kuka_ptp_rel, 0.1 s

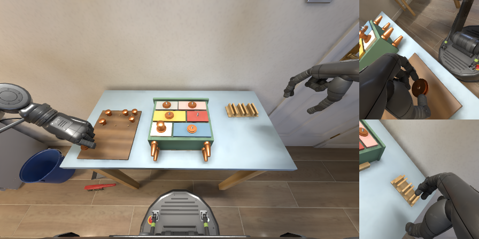R joints 149 88 -109 123 99 -81 19, 380 -344 230, 0 0 -100, 94 33 0, 55, tips 15 12 125, 24 81 125, 6 82 125, -10 40 66, -22 39 59. L joints 89 87 -85 113 126 -82 -83, 321 341 57, 0 0 -100, 26 97 0, 17, tips 17 -24 107, 17 -68 108, 6 -45 65, -10 -42 58, -22 -41 53. Torso joints 212. Base. Head 0 46. Camera 131 0 469, 60 0 -80, 0 -100 0

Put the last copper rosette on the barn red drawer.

R: GRIP(54.7)
L: PTP_REL {A1 1.19, A2 -1.38, A3 1.57, A4 0.79, A5 0.68, A6 -0.31, A7 4.49}
L: GRIP(1.9)
